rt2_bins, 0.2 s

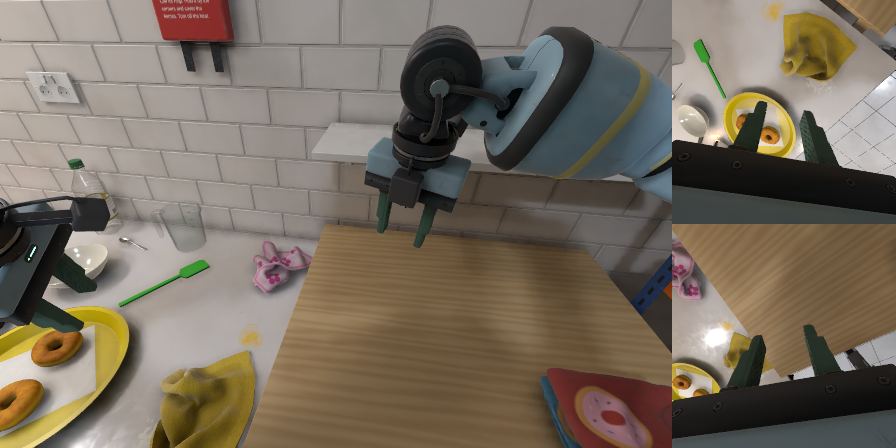R 483 -158 1162, 15 0 -99, -61 -79 -9, 45. L 438 258 1131, 30 1 -95, -95 -3 -30, 39. Base. Head -9 34. Camera 158 -14 1408, 82 -12 -57, -15 -99 0

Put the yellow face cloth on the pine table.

0 128 128 128 128 128 128 151 128 128 128 128 128 128 164 128 129 130 128 128
